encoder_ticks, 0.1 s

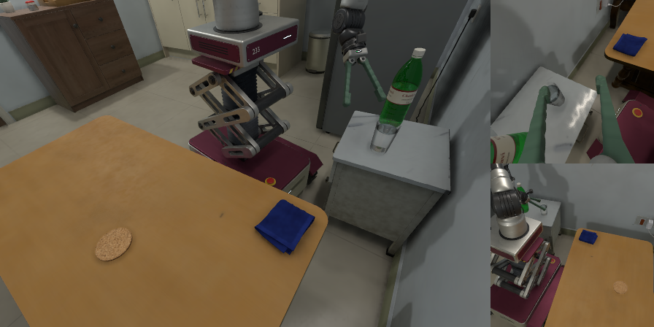R joints -45 61 -10 128 -113 43 18, 473 96 186, 58 -45 -68, -63 -78 -2, 96. Torso joints 83. Camera 674 -610 554, -54 49 -68, 72 69 -8
1531,2745,1938,3502,760,2533,2248,96,83

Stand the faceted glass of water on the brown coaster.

1568,2737,1952,3490,645,2503,2231,96,83
